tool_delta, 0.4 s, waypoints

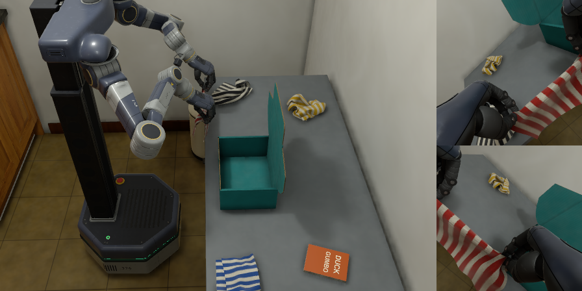R -60 1096 1307, 0 100 0, 99 0 16, 0, tips 15 50 120, 23 58 126, 4 51 123, -13 50 122, -28 53 110. L -61 1096 1500, 0 100 -1, -99 0 12, 0, tips 19 -46 121, 26 -57 126, 5 -54 124, -13 -50 122, -27 -52 109. Base. Camera 2044, 0 69 72, 100 0 0

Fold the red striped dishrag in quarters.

R501491504500500500500t505526484i496476489m501494497r500500500l500500500 L502509504500500500500t501472483i493521490m500509495r500500500l500500500 B500500500
